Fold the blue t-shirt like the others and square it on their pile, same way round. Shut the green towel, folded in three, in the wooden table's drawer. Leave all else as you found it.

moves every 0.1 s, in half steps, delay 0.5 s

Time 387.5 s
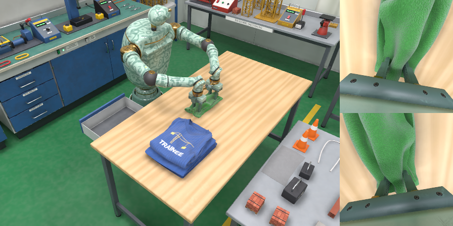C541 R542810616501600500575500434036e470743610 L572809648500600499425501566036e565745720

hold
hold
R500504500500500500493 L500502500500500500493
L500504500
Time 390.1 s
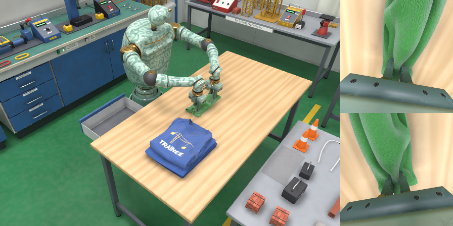C541 R542809616501600500575499434016e470743610 L572809647500600499425501566016e565745720

R487456509 L487456509
R483460514 L481460515
R476462520501498502500 L475462521500498500500
R470466525 L467466527500496500500
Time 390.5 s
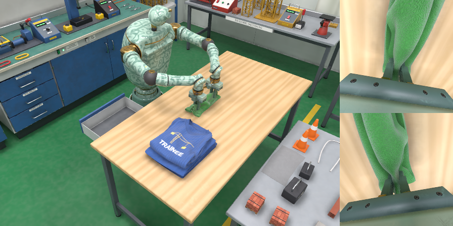C541 R542803616500600500576500435016e470740610 L571803648500600500425500566016e566743720

R465470528500496500500 L463470532
R464478531 L459478534503498501500
R463484532 L459482534
R462490530501498502500 L461490533501498502500
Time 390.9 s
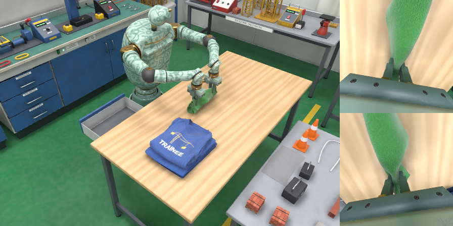C541 R538795619500600500576500435016e467735608 L567795652500600500424501565016e568737724

R463492532 L463494532
R463494532 L461496533
R463496532 L461494533
R461496533 L459494534
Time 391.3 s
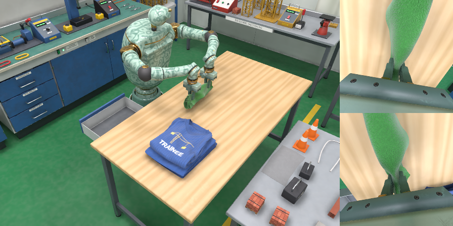C541 R530791626500600500577500436016e461731606 L559791658500600500423500564016e572732729

R461496533 L459496534
R462498530 L462498530
R467498527 L467498527
R476498520 L476498520
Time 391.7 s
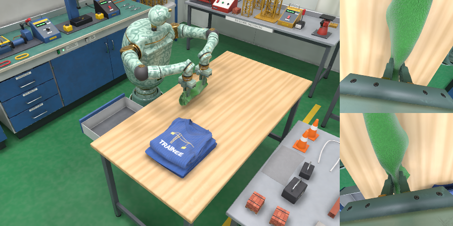C541 R522790632499600500577500437016e456729604 L551790665500600500423500564016e574730734

R484500513 L484500513
R492500507 L492500507
hold
hold
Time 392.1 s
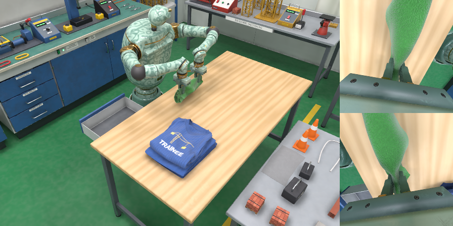C541 R515789638499600500577500437016e452727603 L543789672500600500423500564016e575728736

hold
hold
hold
hold
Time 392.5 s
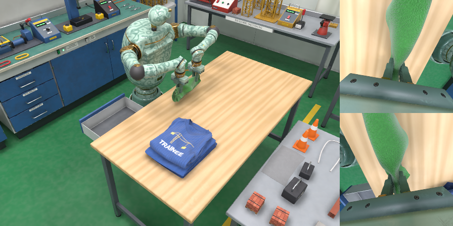C541 R513789639499600500577501437016e451727602 L542790673499600500423499564016e575727737

L498500501499498498500
hold
B495498500
B484494500
